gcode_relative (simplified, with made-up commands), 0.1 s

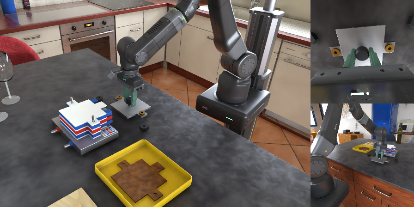R 503 -240 46, 0 0 -100, -12 -99 0, 34. Base. Camera 1164 431 628, -66 -54 -53, -65 76 4

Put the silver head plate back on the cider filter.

G91 G1 X-0.5 Y0.2 Z20.1 A0.0 B0.0 C0.0 S0.0
